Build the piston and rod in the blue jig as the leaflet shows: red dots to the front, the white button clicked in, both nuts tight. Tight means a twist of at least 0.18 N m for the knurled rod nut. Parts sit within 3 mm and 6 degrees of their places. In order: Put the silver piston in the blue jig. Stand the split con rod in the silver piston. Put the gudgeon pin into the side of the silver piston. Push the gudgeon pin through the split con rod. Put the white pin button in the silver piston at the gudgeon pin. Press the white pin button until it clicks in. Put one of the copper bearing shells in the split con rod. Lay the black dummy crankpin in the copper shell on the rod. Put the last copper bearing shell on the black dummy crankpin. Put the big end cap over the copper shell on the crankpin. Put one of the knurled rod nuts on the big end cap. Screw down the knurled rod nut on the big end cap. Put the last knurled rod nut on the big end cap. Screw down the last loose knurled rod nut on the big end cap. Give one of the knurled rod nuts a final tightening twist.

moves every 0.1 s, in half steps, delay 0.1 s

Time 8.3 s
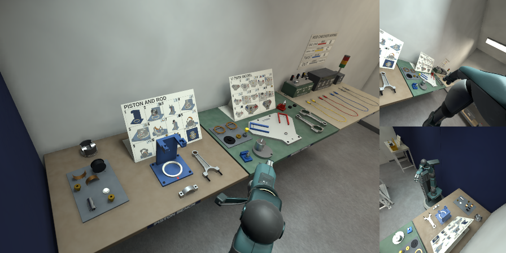C538 R560623349518588544542452577096t515488623i521606624m504606625e526672268

hold
R500498500
R500492500e500492500
R500484500e500482498
R500474500e498474498
R500466500e500466498
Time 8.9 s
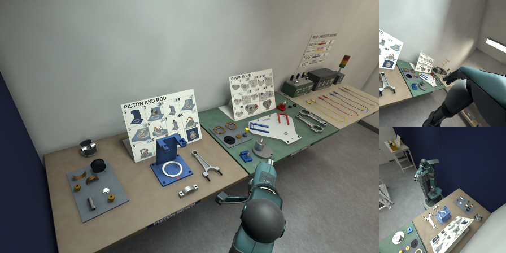C538 R560621349518588544542452577096t515488623i521606624m504606625e526669269

R500460502e500460500
R500454500e504456506
R500446500e509454517
R500450500e505456510
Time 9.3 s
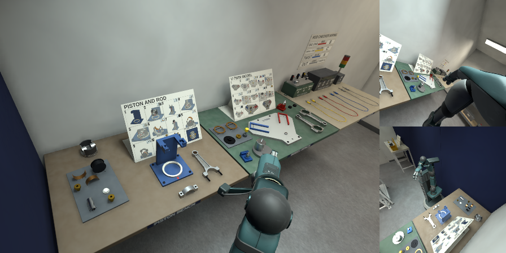C538 R560612349518588544542452577096t515488623i521606624m504606625e527660270

R500456502e502458504
R500458500e500458500
R502458500e500458500
R500460500e498458496
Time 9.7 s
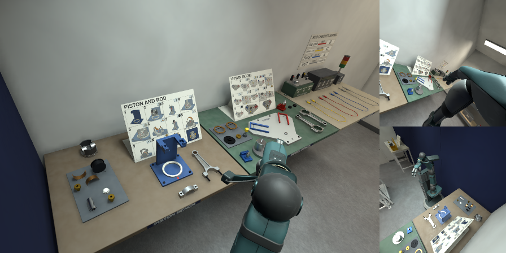C538 R560602349518588544542452577096t515488623i521606624m504606625e527651271

R500458500e500458498
R500458500e498458498
R500458500e500458500
R500458500e500458500
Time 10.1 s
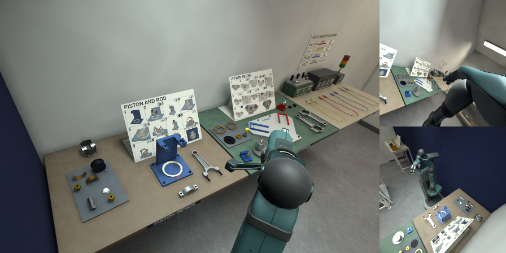C538 R560593349518588544542452577096t515488623i521606624m504606625e527642271

R500456500e502458502
R500458500e500458500
R500460500e498458498
R500462500e498460496
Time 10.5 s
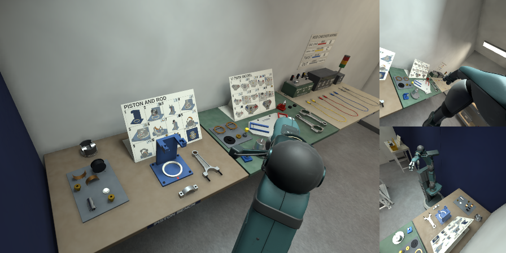C538 R560584349518588544542452577096t515488623i521606624m504606625e527633271

R500458500e500458502
R500458500e500458500
R500458502e500458500
R500460500e498458496
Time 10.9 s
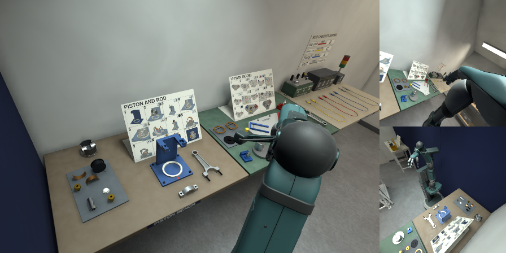C538 R560575349518588544542452577096t515488623i521606624m504606625e527624271

R500460500e498458498
R500458500e500458498
R500456500e500456502
R500456500e500456502
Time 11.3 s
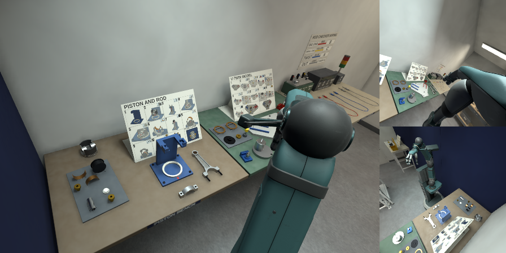C538 R560566349518588544542452577096t515488623i521606624m504606625e527615271

R500458500e500458500
R500460500e498458498
R500458500e500458498
R500458500e500458500
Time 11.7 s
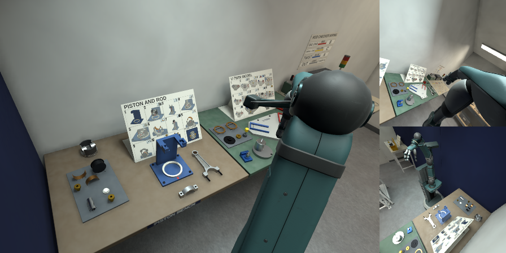C538 R560557349518588544542452577096t515488623i521606624m504606625e527606271

R500462500e498460496
R500468500e493462487
R500476500e491468483
R500486500e495480492
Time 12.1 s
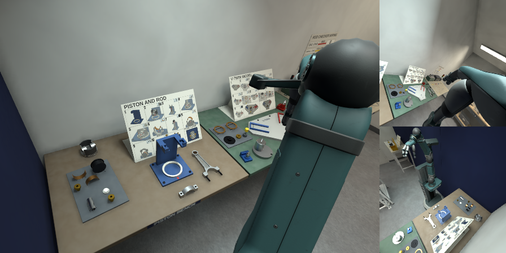C538 R560550349518588544542452577096t515488623i521606624m504606625e526598268

Re500492500
R500496500
hold
hold
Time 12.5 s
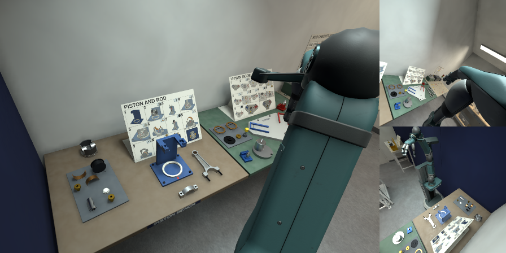C538 R560549349518588544542452577096t515488623i521606624m504606625e526598268

hold
hold
R500492500e500492500
R500484500e500482500
R500476502e498474498
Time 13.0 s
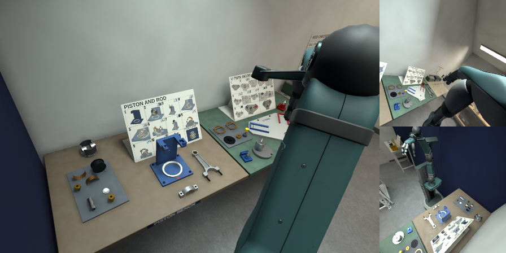C538 R560547349518588544542452577096t515488623i521606624m504606625e526596269

R500468500e500466498
R500458500e500460502
R500452500e503456508
R502446502e509454517
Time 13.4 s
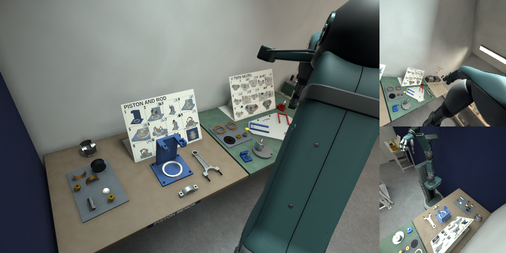C538 R560538349518588544542452577096t515488623i521606624m504606625e526588269

R502450502e507454513
R500456500e500456502
R498458498e498458496
R500458498e498458498
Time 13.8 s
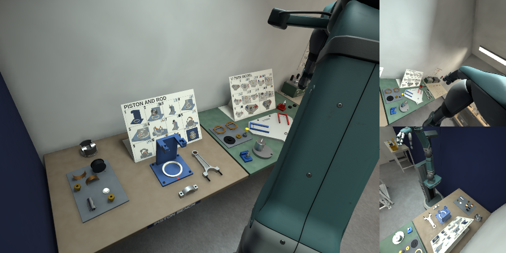C538 R560528349518588544542452577096t515488623i521606624m504606625e527579271

R500458502e500458500
R500456502e502458504
R500458500e500458502
R500460500e498460498
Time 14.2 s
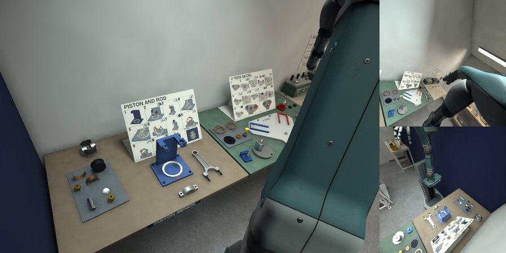C538 R560519349518588544542452577096t515488623i521606624m504606625e527570271

R500460500e498460496
R500458500e500458500
R500458500e500458500
R500460500e498458498
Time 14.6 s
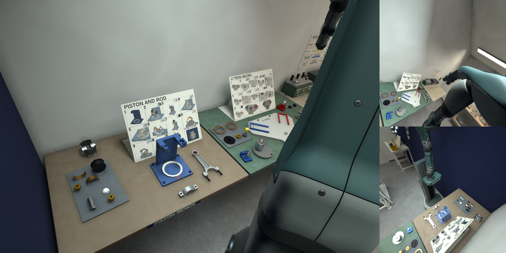C538 R560511349518588544542452577096t515488623i521606624m504606625e527561271

R500458500e500458500
R500458500e500458500
R500456502e502458502
R500458500e500458498
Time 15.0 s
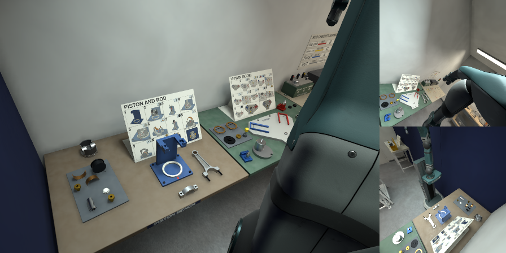C538 R560502349518588544542452577096t515488623i521606624m504606625e527552271

R500458500e500458498
R500458500e500458500
R500458500e500458500
R502460500e498458498
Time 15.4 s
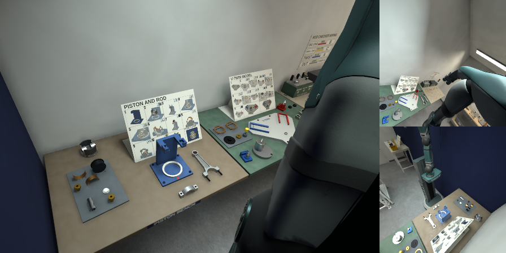C538 R560493349518588544542452577096t515488623i521606624m504606625e527543271

R500458500e500458500
R500458500e500458502
R500458500e500458500
R500458502e500458500
